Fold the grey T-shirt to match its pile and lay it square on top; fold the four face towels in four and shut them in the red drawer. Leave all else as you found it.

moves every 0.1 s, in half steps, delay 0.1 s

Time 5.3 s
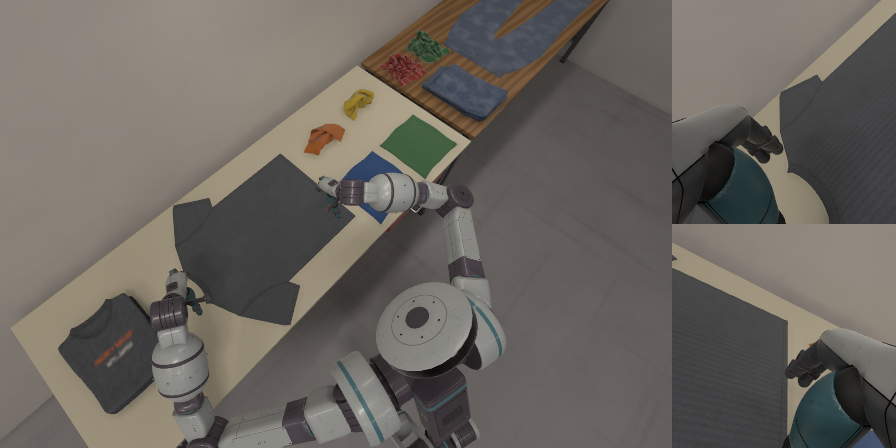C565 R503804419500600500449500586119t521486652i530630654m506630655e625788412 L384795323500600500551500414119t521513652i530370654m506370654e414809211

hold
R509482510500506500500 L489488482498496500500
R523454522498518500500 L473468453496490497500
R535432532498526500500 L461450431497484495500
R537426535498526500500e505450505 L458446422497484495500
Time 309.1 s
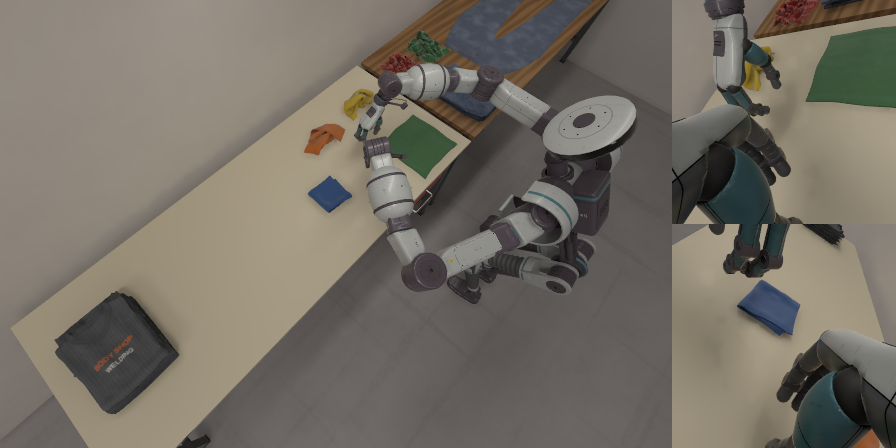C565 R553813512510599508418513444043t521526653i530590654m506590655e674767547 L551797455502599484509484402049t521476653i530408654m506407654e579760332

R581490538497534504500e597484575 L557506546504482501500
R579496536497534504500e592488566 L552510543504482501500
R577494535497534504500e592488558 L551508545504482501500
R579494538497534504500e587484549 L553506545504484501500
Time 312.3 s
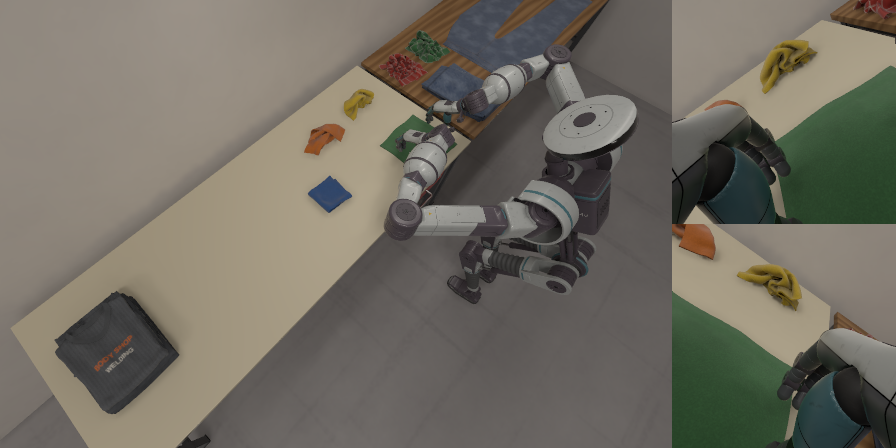C565 R636830543497600503427496568049t521523653i530593654m506593655e758768582 L598829502498600502574503432050t521477653i530408654m506407654e567763379

R499544504 L499542504
R500528502 L502530502
R500520500 L502522500
R500518500 L500518500
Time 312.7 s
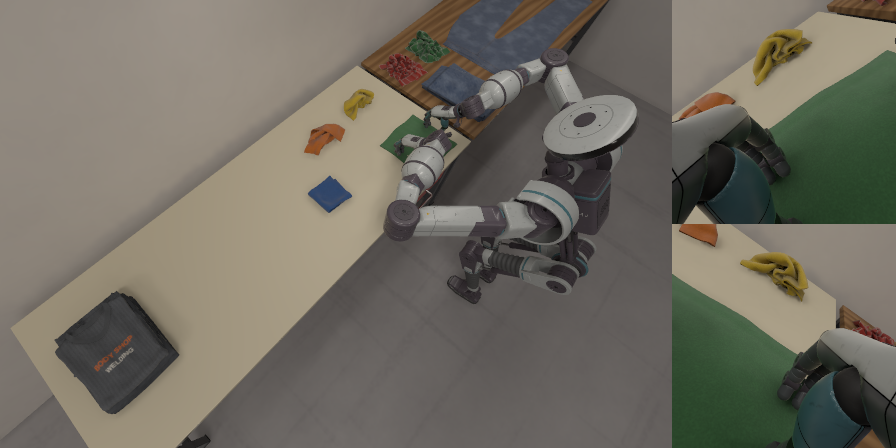C565 R636838544497600502427496568049t521523653i530593654m506593655e758773582 L598837503498600502574503432050t521477653i530408654m506407654e567768381

L500510500
R500508500 Le500494502
Rt501499500
Rm500501499
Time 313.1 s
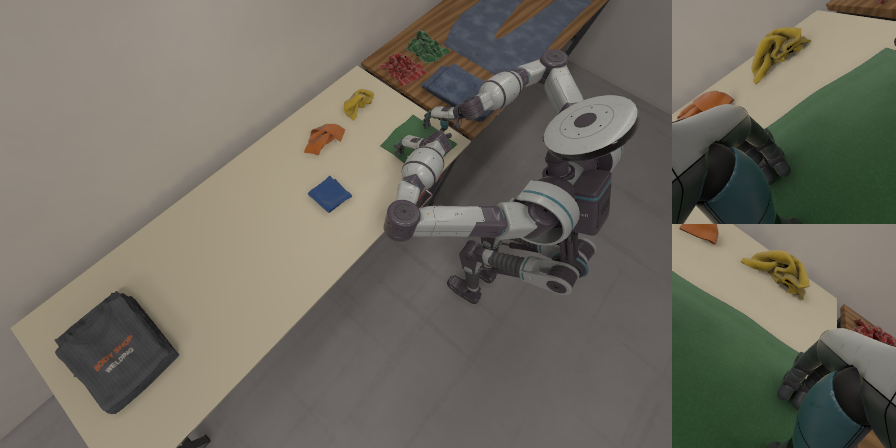C565 R636839544497600502427496568049t520524653i530593654m506593655e758774582 L598838503498600502574503432049t521477653i530408654m506406654e567769381

Rt501501500i500499500m500499499 Lt501499500i500501500m500501500
R500506500t501503500m500498500 Lt501498500
Rt501507500i500496500m500497500 L498506500t501493500i500504500
R500504502t502511498i500493499m500496499 Lt501489499i500507499m500503500
Rt501511498i500493499m500496499 Lt501488499i500507499m500504500
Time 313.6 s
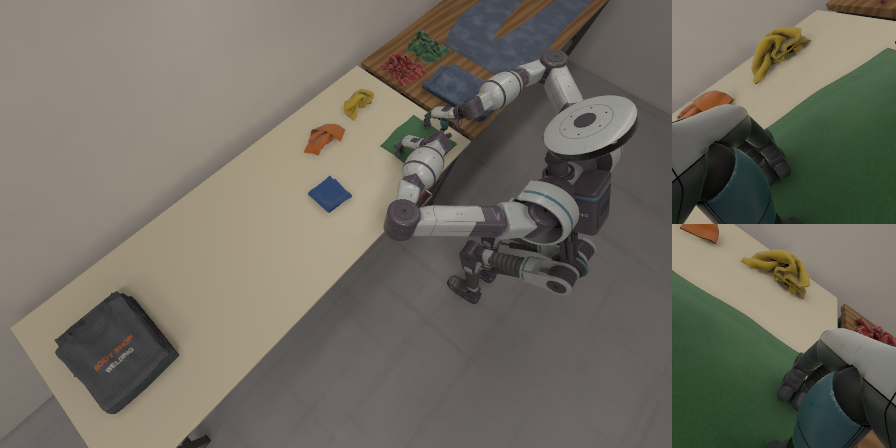C565 R636839544497600502427497568043t521527653i530590654m506591654e758774582 L598838503498600502574503432045t521474653i529410654m506407654e567768381

Rt501509499i500494499m500496500 Lt501490498i500506499m500505499
Rm500496500 L500504500t501493499i500505500m500504500
Rt500504500i500496500m500496500 Lt501494499i500505500m500504500
Rt500504500i500496500m500496500 L500504500i500505499m500503500
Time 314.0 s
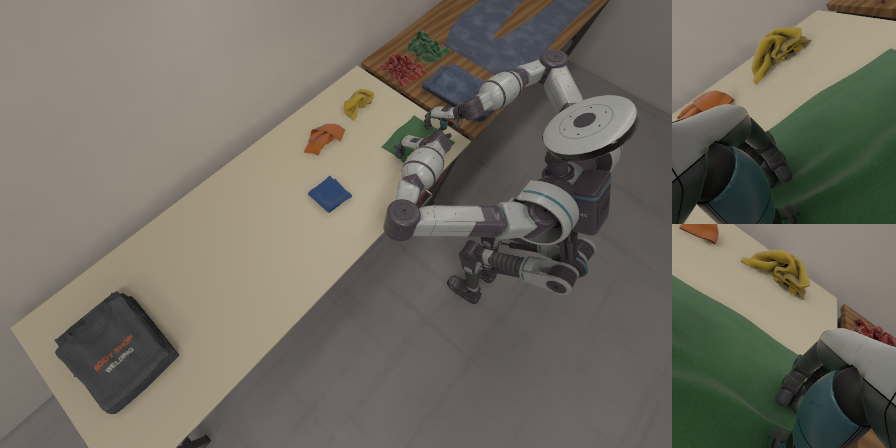C565 R636839544497600502427496568027t522537652i530584653m506586654e758774582 L598838503498600502574503432028t522464652i529417654m506413654e567768381

Rt500505500i500496500m500497500 Lt500495499i500505499m500504500
Rt500505499i500496499m500496500 Lt500495499i500505499
Lm500503500
Rt500503500i500497500m500497500 Lt500497500i500503500
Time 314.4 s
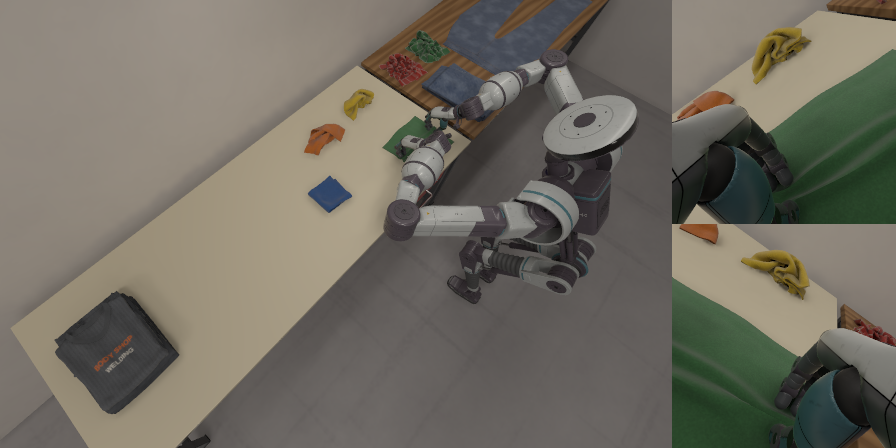C565 R636839544497600503427496568017t522542651i530579653m506581653e758774582 L598838503497600503574504432019t523459651i529422653m506417654e567768381

Rt500502500m500498500 Lt500497500m500502500
Rt500503500i500497500m500498500 Lt500497500i500502500m500502500
Rt500503499i500496499m500497499 Lt500497500i500503500m500502500
Rt500503499 Lt499497500m500502500
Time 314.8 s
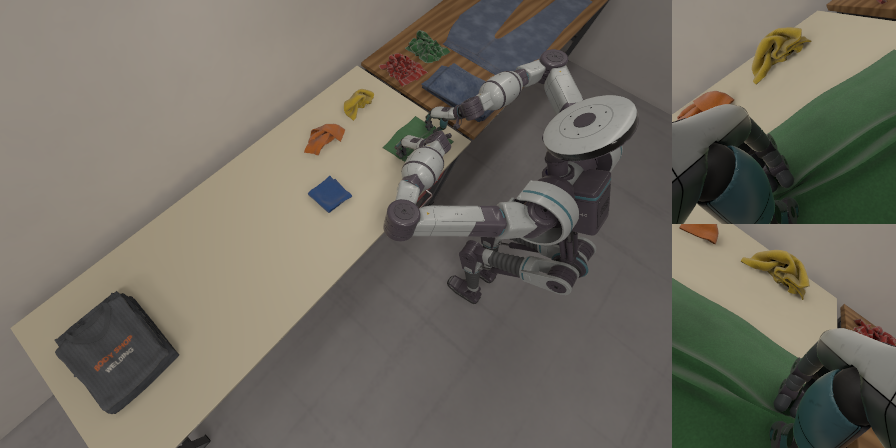C565 R636839544497600503427496568012t523545651i530576653m506578653e758774582 L598838503497600503574504432014t523456651i529424653m506420653e567768381

Rt500503500m500497500 Lt499497500i500503500m500502500
Lt499496499i500503499m500503500
Ri500498500 Li500504499
Rt500503499i500497500m500498500 Lt500497499m500503500
hold
Rt500504499i500497500m500498500 Lt500498500
Li500503500
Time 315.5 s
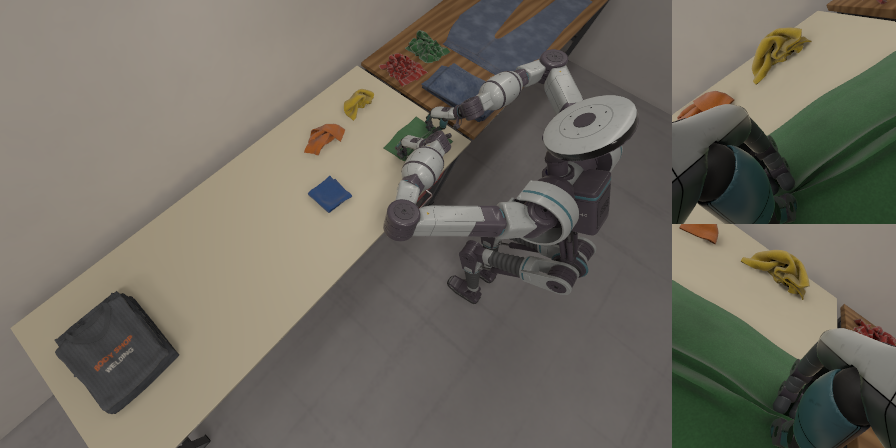C565 R636839544497600503427496568006t523547651i530573653m506574653e758774582 L598838503497600503574504432005t523451650i529428653m506424653e567768381

Ri500497499m500498500 Lm500501500
Rt500504499i500496499m500497500 Lt499498500i500504499m500502500
Rt500505499 Lt499497500
Li500504499m500502500
Ri500496499m500498499 Lm500502499
Rt500506498 Lt500497499i500504499
R500496500m500497499 L500496500i500505499m500502500
R500480500 L500482500
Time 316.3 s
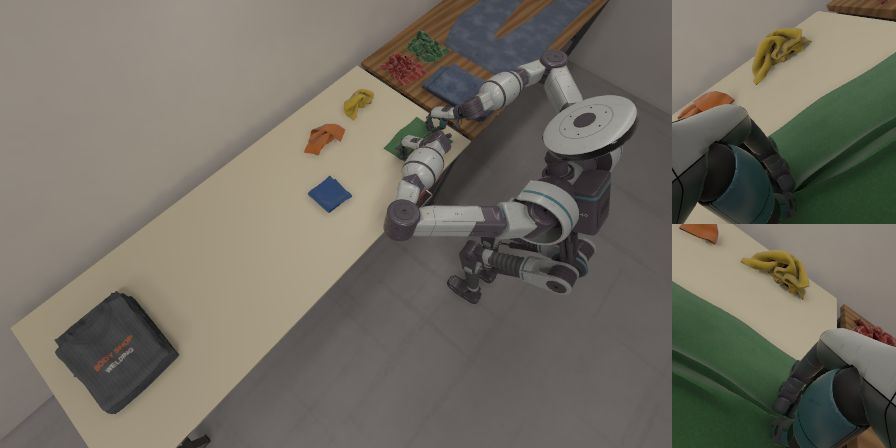C565 R636839544497600503427496568004t523548651i530572653m506572653e758774582 L598838503497600503574504432001t523450651i529429653m506427653e567768381

R500468500 L500470500
R500460500i500495499e502478500 L500462498t500497499m500502499
R500460500e500474500 L500460500
R500460500e502476500 L500460500m500501500
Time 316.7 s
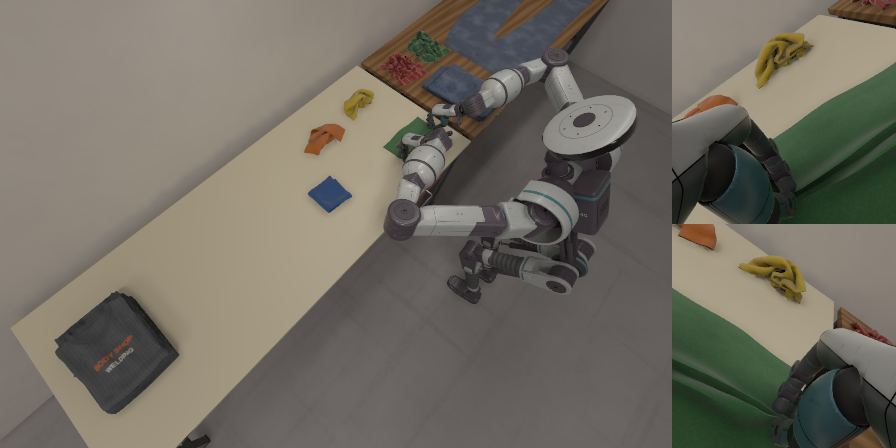C565 R636834544497600503427496568003t523548651i530572654m506571653e758772582 L598833503498600502574504432000t523448650i529432653m506428653e567766380

R500462500e502480500 L500464500t499508503i500496502m500498502
R500462500t500507498 L500462500t499504503i500500502m500501502
R500462498 L500462500m500503501
R500462498 L500462498t500497501i500505500m500505500
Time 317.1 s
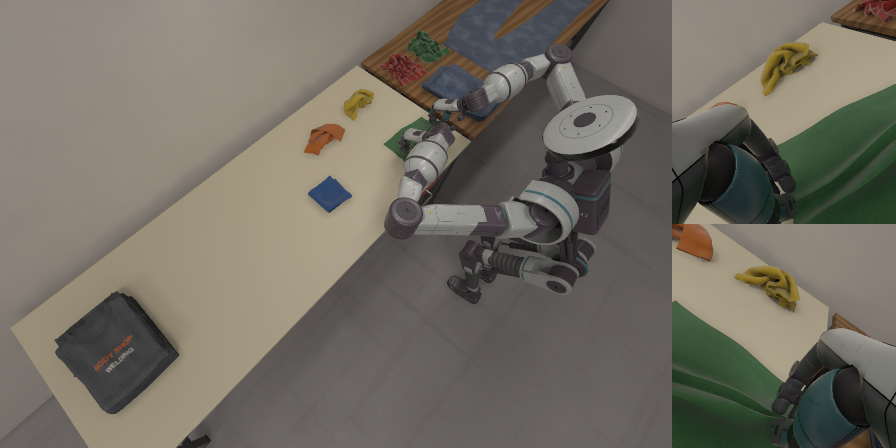C565 R636826544497600503427496568003t523547652i530571654m506571653e759767582 L598825503497600502574504432004t522453653i530430655m506428654e567762380

R500464498i499495498 L502464498t500495500i500505500m500505500
R500472498 L502470500t500498499i500502499m500501499
R500484500 L500484500t500493498i500506498m500502499
Lt501491497i500507497m500503499
